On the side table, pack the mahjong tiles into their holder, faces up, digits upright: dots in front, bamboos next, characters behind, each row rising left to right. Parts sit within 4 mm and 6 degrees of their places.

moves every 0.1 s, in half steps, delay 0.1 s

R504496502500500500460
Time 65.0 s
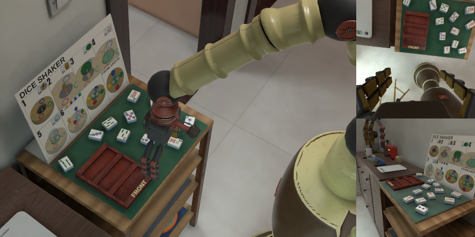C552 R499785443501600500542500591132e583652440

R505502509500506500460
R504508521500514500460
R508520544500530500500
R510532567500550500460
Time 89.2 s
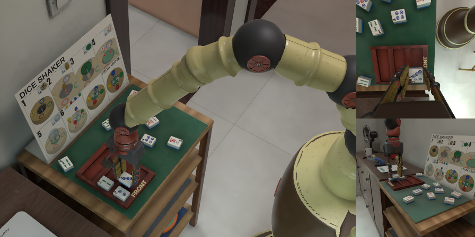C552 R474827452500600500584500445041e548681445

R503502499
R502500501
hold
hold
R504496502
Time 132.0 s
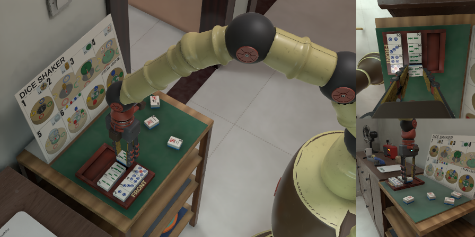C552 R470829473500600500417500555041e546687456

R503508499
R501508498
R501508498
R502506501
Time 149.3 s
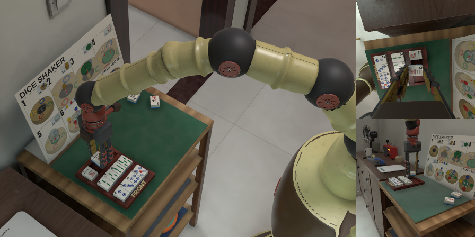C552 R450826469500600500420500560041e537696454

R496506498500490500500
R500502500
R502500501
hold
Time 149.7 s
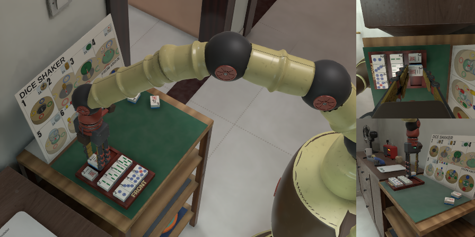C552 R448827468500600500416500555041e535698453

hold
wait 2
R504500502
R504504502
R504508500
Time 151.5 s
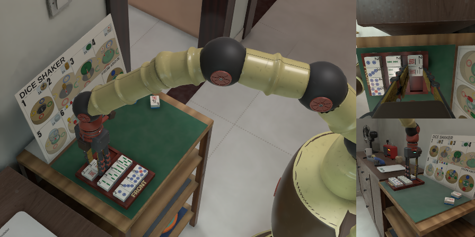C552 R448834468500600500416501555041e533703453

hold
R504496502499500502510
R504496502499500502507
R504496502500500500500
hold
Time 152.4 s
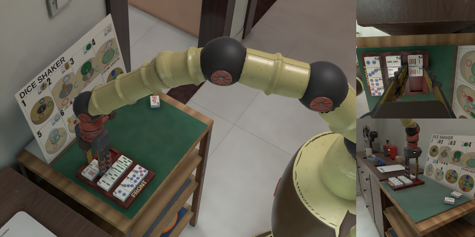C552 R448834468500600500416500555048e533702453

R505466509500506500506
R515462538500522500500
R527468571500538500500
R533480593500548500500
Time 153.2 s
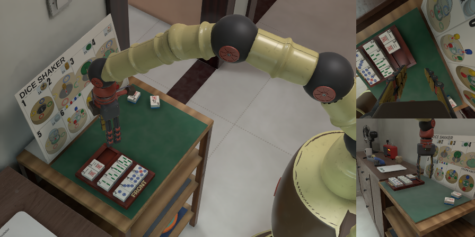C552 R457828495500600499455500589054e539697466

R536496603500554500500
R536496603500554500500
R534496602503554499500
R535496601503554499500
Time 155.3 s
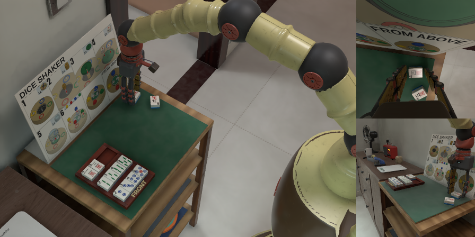C552 R472836541500600499539501592054e546707492

hold
hold
hold
R500496500500500500493
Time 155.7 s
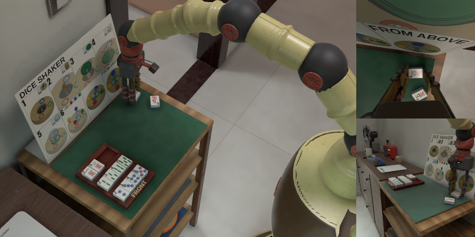C552 R472837541500600500539500592041e546707492

R502496501500500500504
R503496499
hold
hold
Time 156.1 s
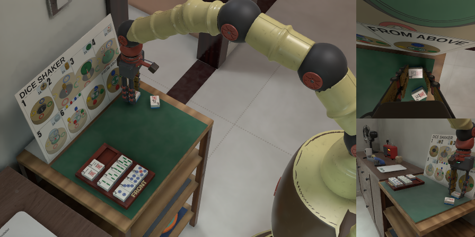C552 R472837541500600499539500592041e545707492

hold
R503482499
R502464496500504500500
R496444479500522500500
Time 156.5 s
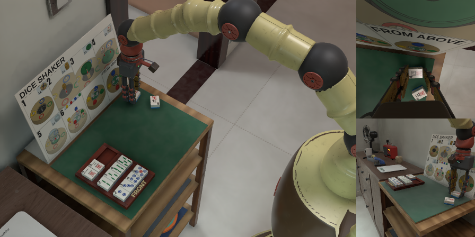C552 R472835541500600500539500592041e546707492

R490438457500540500500
R481456430500556500500
R476482410500568500500
R474498401498572499500
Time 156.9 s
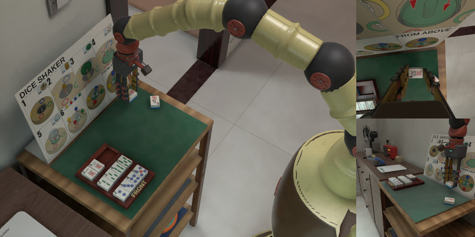C552 R469825530500600500567500574041e547698486

R472496400498572499500
R475496403498574499500
R475496403499574502500
R475496403499574502500
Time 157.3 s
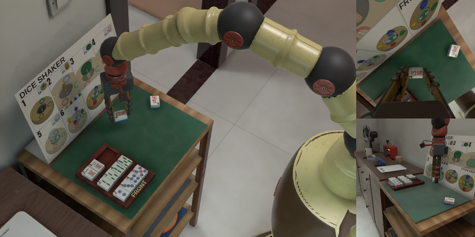C552 R463825509500600500596499527041e543695475

R475494403497572501500
R476494406497572501500
R476498410497570501500
R480500423497560501500
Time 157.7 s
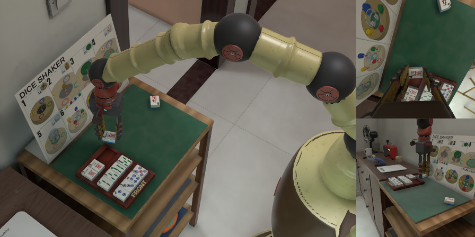C552 R457825487500600500596500474041e540694464

R486502438497546501500
R491504459499530502500
R496506479500516500500
R500506494
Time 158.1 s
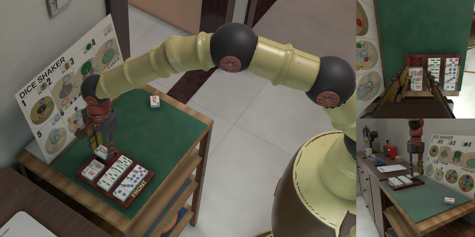C552 R453827475500600500584500446041e538695457

R502502501499502502500
hold
R504496500
hold
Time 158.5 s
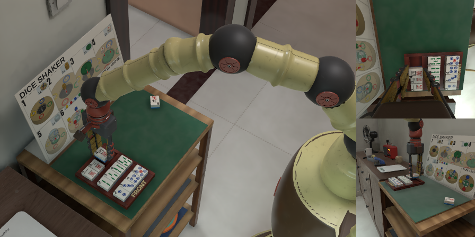C552 R453828475500600500583500445041e538696457

hold
R502498501
R502500501
R502504501
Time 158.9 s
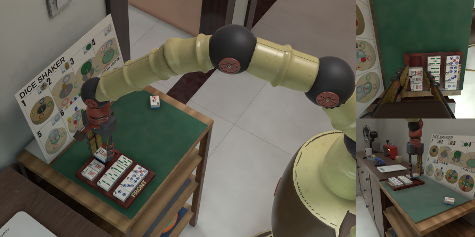C552 R453828475500600500583500445041e538696457

R503506499
R504508500
R502508501
R502508501
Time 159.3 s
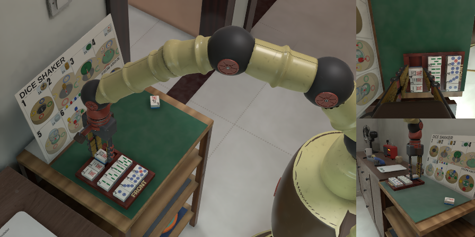C552 R453830475500600500583500445041e537697457

R503506499
R503506499
R503508499
R503508499
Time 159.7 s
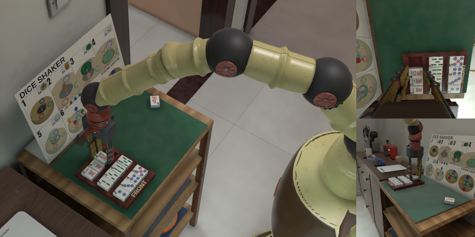C552 R453833474500600500583500445041e536699457

R503504499
R502502501
hold
hold
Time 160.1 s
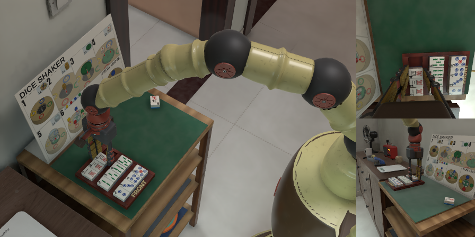C552 R453834474500600500583500445041e535700457

hold
hold
R504496502500500500510
R504496502500500500507
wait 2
R503496499
hold
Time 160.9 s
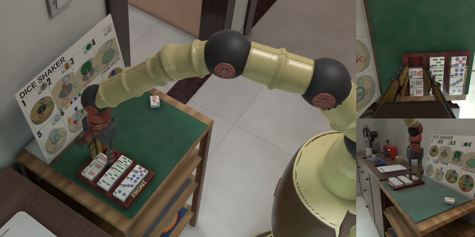C552 R453834474500600500583500445046e535700457

R502494501
R504482502500498500500
R506468507500492500506
R521462528500470500500
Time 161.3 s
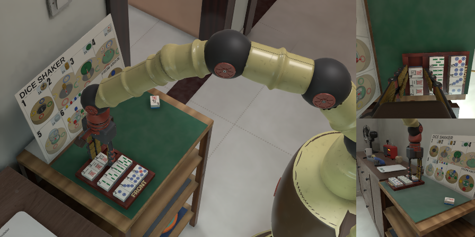C552 R453832474500600500584500446048e536698457

R536466554500444500500
R545478570500430500500
R546490573500424500500
R546498573501422498500
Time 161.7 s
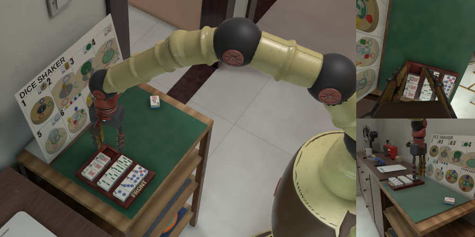C552 R459827484499600500598501478054e541693462

R546498573501422498500
R548496573501422498500
R550496574502422501500
R548496573502422501500
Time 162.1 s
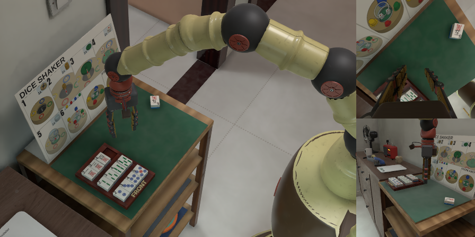C552 R468827500500600499593500536054e545691470

R548496573503422499500
R545496575503422499500
R546498573500422500500
R546498573500424500500
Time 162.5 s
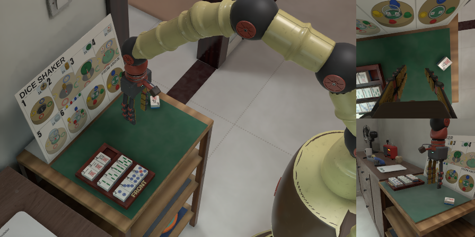C552 R478827516500600500558500582054e551690478

R547498571503426499500
R540502562503434499500
R532506548502448501500
R522510531502466501500
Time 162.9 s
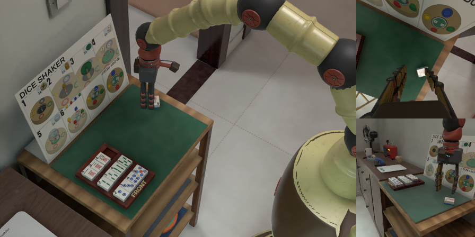C552 R488828532500600499502501600054e556690487

R513510516501480498500
R505504504501490498500
R502500501
hold
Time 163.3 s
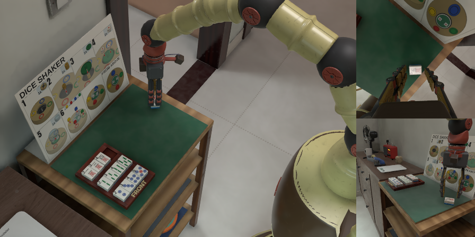C552 R490830536500600499488501599054e556692489

hold
R502506496
R502516496
R502524496
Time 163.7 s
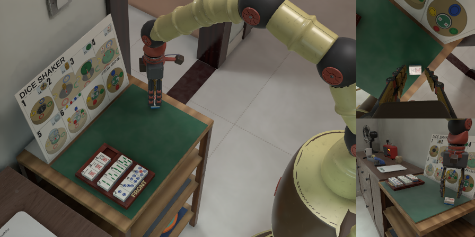C552 R490832535500600500488500599054e555693489

R501522498500500500482
R503514499
R502504501
hold
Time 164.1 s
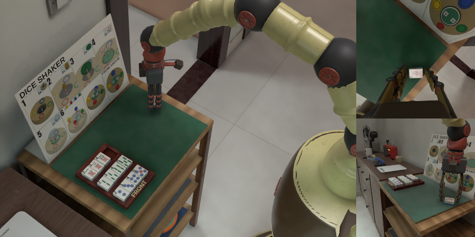C552 R490836535501600499488501599054e554695490

hold
hold
hold
hold
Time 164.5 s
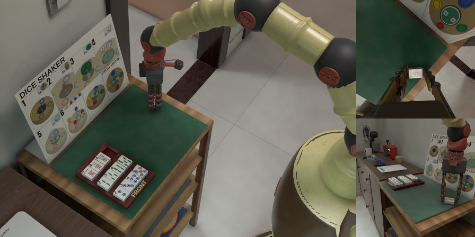C552 R490836535500600500488500599041e554695490

hold
R501482498502502501493
R500464496502506501504
R493444484500526500500
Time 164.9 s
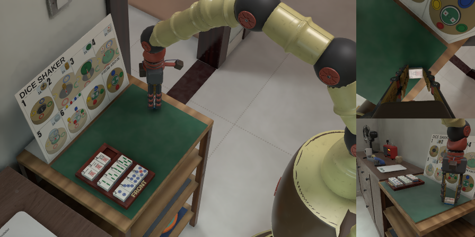C552 R490835535500600500489500599041e554695490

R485440468498550499500
R471458449498566499500
R463482437500574500500
R461494432500578500500
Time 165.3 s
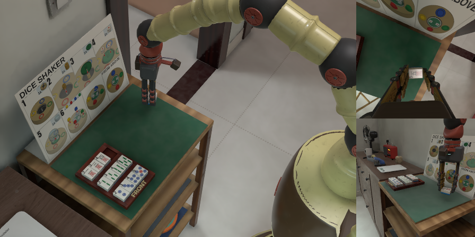C552 R487825529500600500522500598041e555688484

R461496432499580502500
R461496432499580502500
R463496433497580501500
R463494433497578501500
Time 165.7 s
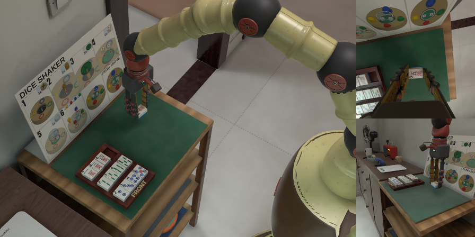C552 R477825514500600501573499569041e551688477

R462496435499578502500
R462496435499580502500
R463496433497580501500
R462496435497578501500
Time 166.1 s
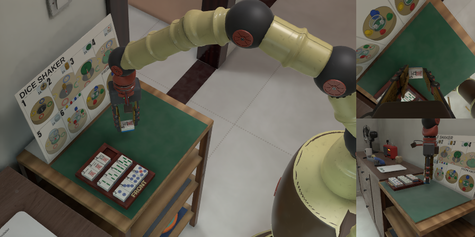C552 R469825500500600500599500516041e546690469

R465498438499574502500
R471500445499566502500
R475500455499554502500
R484504470497536501500
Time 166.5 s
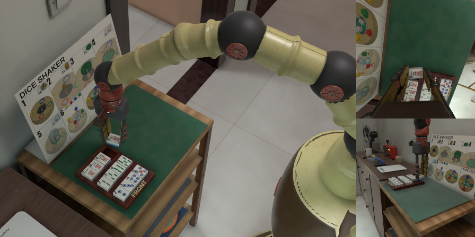C552 R460825485500600500590500457041e541692461

R492506484500522500500
R497506492500510500500
R501502498499502502500
hold
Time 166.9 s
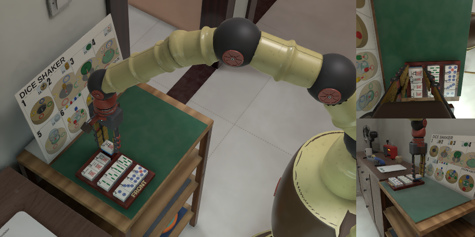C552 R457827481501600500583500445041e540694460

R504496502
hold
hold
R502500501
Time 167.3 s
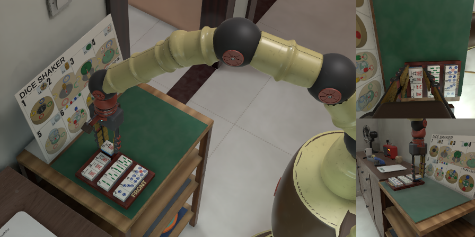C552 R457827481500600500583500445041e540694460

R502504501500502500500
R504506502
R504506502
R503508499
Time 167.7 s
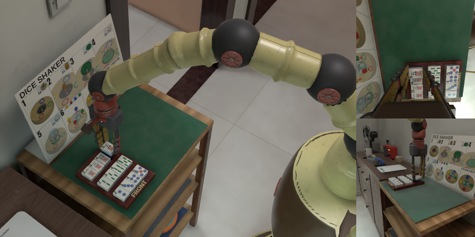C552 R457829482500600500583500444041e539695460

R501508498
R501508498
R501506498
R503506499
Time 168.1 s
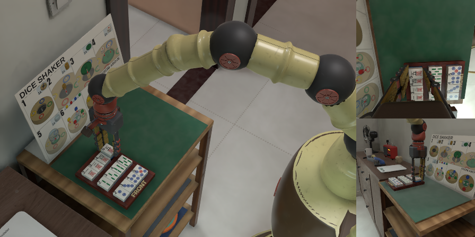C552 R457832481500600500583500444041e538697460

R504506502
R504506502
R502506501
hold
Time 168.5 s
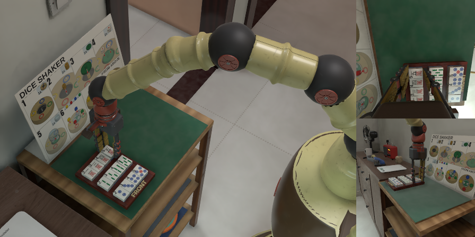C552 R457834481500600500583500444041e538698460

hold
hold
R504496502500500500510
R504498502500500500507
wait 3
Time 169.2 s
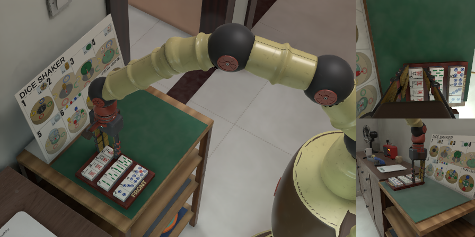C552 R457834481500600500583500444043e537699460

hold
R503488499
R503476499
R502454501500500500540
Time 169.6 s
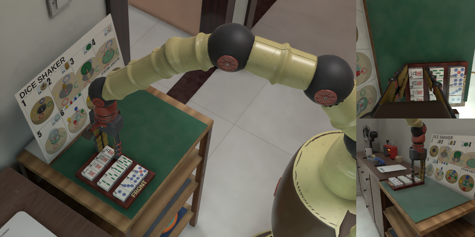C552 R457834481500600500583500444048e538698460

R504428502500500500540
R504408502500500500540
R504402502500500500540
R504410502500500500540
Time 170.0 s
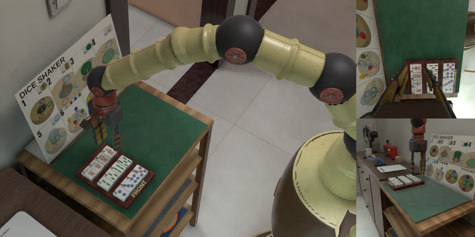C552 R457821481500600500583500444048e542690459

R502424501500500500540
R502442501498500499540
R502462501
R502476501
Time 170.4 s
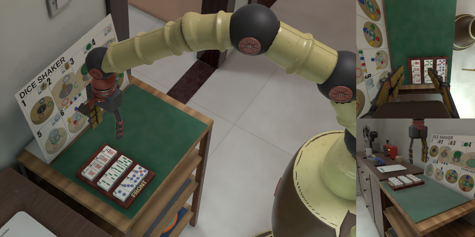C552 R457804481499600500583501444077e547682458

hold
hold
hold
hold
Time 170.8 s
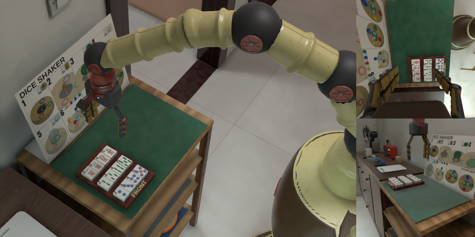C552 R457802481500600500583500444100e548681458

hold
hold
hold
hold
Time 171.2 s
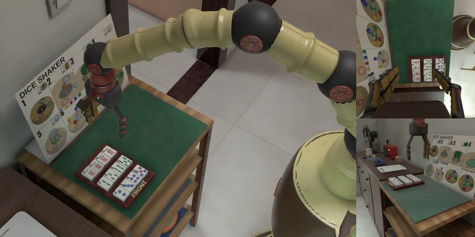C552 R457802481500600500583500444100e548681458

hold
hold
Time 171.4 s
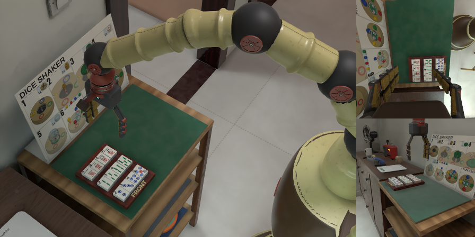C552 R457802481500600500583500444100e548681458

hold
hold
hold
hold
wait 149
done
